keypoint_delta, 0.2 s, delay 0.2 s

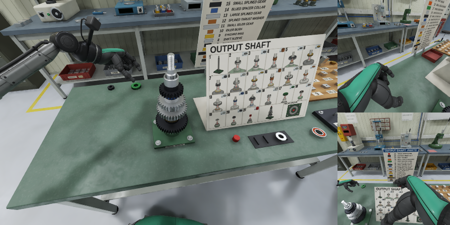R 300 -31 279, -61 79 7, 11 0 99, 96, tips 15 -12 123, 21 106 124, 4 106 125, -13 107 122, -28 104 102. L -138 273 449, 60 79 -11, -17 0 -98, 40, tips 15 -9 124, 15 -84 125, 7 -44 74, -10 -40 66, -21 -39 59. Base. Camera 430, -2 75 66, 100 3 0

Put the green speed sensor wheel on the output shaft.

R500500500t500500500 L452552563509501518491501528t500501500i500499500m500500500r500500500l500500500 B500500500
